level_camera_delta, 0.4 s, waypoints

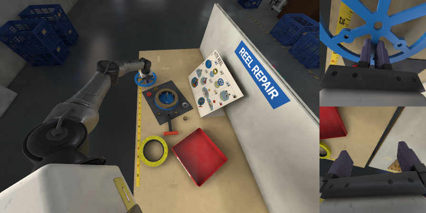R 397 381 -190, 0 100 0, 61 0 -79, 94. L -109 700 657, 0 100 -1, 92 0 40, 12. Head 52 60. Camera 742, 0 87 49, 100 0 0

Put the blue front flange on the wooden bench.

R500500500 L496528504501511500488 E499500
